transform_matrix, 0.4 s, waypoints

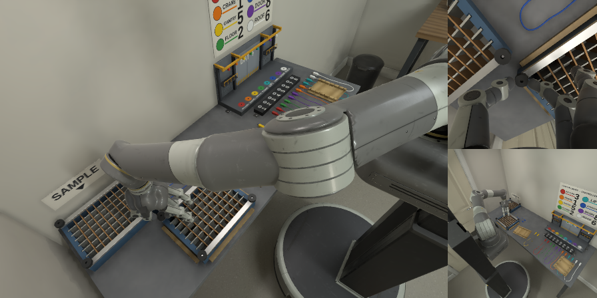R 556 467 869, 0 0 -100, -69 -72 0, 23, tips 0 -26 176, 30 95 176, 0 20 177, -30 94 176. Base. Camera 165 565 1556, 43 -47 -77, -79 -61 -7
matrix: 0.723 -0.691 -0.001 0.556 -0.691 -0.723 0.004 0.467 -0.004 -0.002 -1.000 0.869; gripper: 0.023; thumb: 0.000 -0.026 0.176; index: 0.030 0.095 0.176; middle: 0.000 0.020 0.177; ring: -0.030 0.094 0.176
base: 0.000 0.000 0.000

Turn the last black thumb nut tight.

matrix: 0.726 -0.687 0.001 0.558 -0.687 -0.726 0.003 0.465 -0.001 -0.003 -1.000 0.868; gripper: 0.037; thumb: 0.000 -0.033 0.176; index: 0.030 0.112 0.167; middle: 0.000 0.028 0.178; ring: -0.030 0.114 0.165
